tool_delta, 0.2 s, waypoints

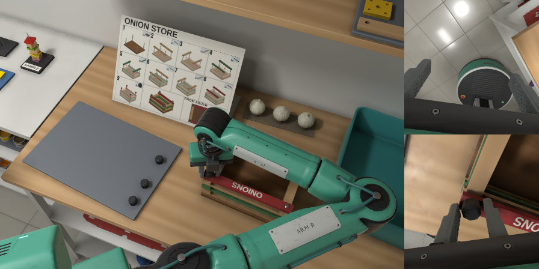R 42 931 539, 0 100 -1, 99 0 11, 33. L -701 849 521, 0 100 0, 91 0 40, 110. Base. Camera 1060, 2 81 58, 100 -2 0

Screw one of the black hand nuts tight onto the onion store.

R500500500500500500467 L500500500500500500500 B500500500
